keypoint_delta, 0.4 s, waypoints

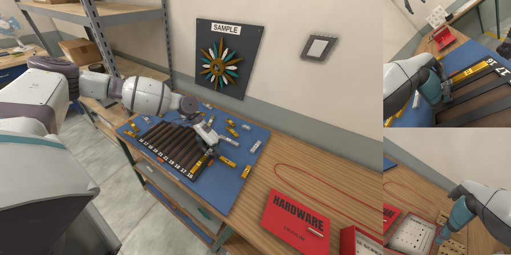R 606 299 11, 0 100 0, 63 0 78, 119, tips 21 -14 152, 30 130 154, 6 130 155. L 83 582 419, 10 99 -7, -80 12 58, 5, tips 24 -40 133, 27 -74 136, 9 -55 79. Base. Head 39 44. Camera 618, 0 70 72, 100 0 0

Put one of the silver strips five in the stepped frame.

R500500500 L500501500497500503503499497t500501500i500499500m500500500 B500500500
